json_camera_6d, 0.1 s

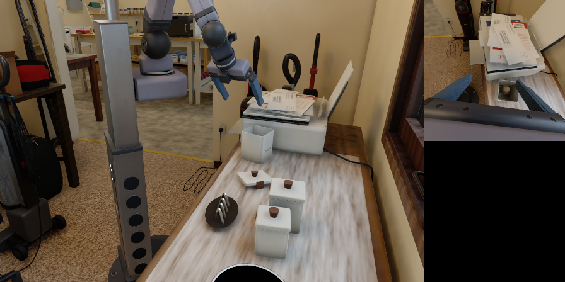R 105 -146 1074, 36 55 75, 81 22 -55, 128. Camera 1232, 0 -92 -40
{"arm": {"position": [0.105, -0.146, 1.074], "rotation": [0.469, -0.804, 0.365, 0.806, 0.220, -0.550], "gripper": 0.128}}

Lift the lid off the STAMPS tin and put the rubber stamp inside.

{"arm": {"position": [0.103, -0.147, 1.075], "rotation": [0.468, -0.805, 0.364, 0.809, 0.224, -0.544], "gripper": 0.128}}
